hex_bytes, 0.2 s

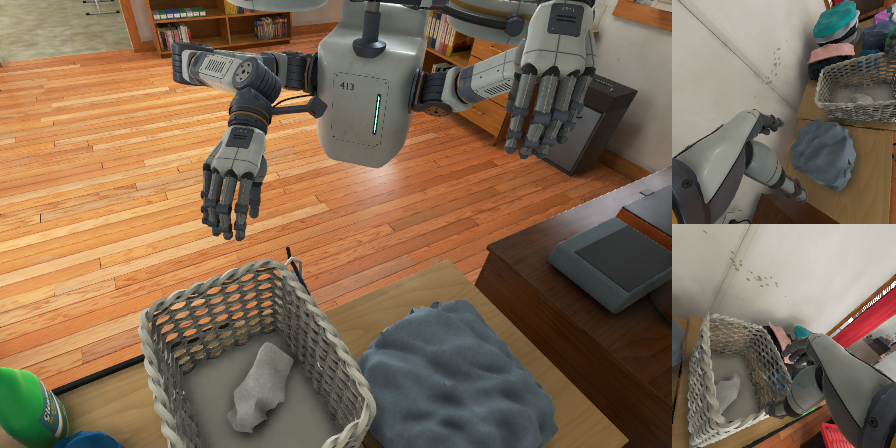R -118 394 437, -4 93 -36, -10 -37 -92, 75, tips 15 1 124, 21 91 125, 4 92 125, -12 92 122, -27 92 108. L 243 225 458, 0 100 0, 28 0 96, 96, tips 15 12 123, 21 -106 124, 4 -106 125, -13 -107 122, -28 -104 102. Camera 1423, 3 67 74, 100 -5 0

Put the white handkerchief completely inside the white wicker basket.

done
